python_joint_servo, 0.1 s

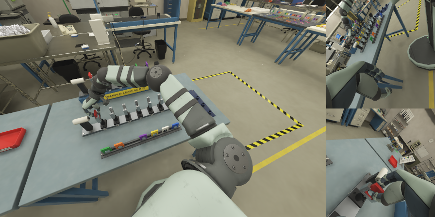R joints 107 12 62 59 33 -36 -90, 616 -5 130, -1 3 -100, 35 94 3, 13, tips 12 27 105, 19 52 105, 5 52 106, -8 36 48. L joints 157 26 -90 115 -65 -47 -100, 197 482 158, -8 9 -99, -61 79 12, 30, tips 13 -18 104, 17 -60 105, 3 -60 105, -11 -61 103. Torso joints 714. Base. Head -41 50. Camera 112 -48 602, 48 -42 -77, -66 -75 0
right.servo_j([1.871, 0.208, 1.081, 1.028, 0.582, -0.629, -1.566])
right.gripper.move(0.013)
right.move_thumb(0.012, 0.027, 0.105)
right.move_index(0.019, 0.052, 0.105)
right.move_middle(0.005, 0.052, 0.106)
right.move_ring(-0.008, 0.036, 0.048)
left.servo_j([2.740, 0.459, -1.566, 2.013, -1.133, -0.823, -1.751])
left.gripper.move(0.030)
left.move_thumb(0.013, -0.018, 0.104)
left.move_index(0.017, -0.060, 0.105)
left.move_middle(0.003, -0.060, 0.105)
left.move_ring(-0.011, -0.061, 0.103)
torso.move(0.714)
base.move(0.000, 0.000, 0.000)
head.move(-0.715, 0.880)

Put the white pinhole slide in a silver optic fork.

right.gripper.move(0.021)
right.move_thumb(0.013, 0.022, 0.105)
right.move_index(0.019, 0.056, 0.105)
right.move_middle(0.005, 0.056, 0.106)
right.move_ring(-0.008, 0.036, 0.051)
left.gripper.move(0.029)
left.move_thumb(0.012, -0.018, 0.104)
left.move_middle(0.003, -0.061, 0.106)
left.move_ring(-0.011, -0.061, 0.102)
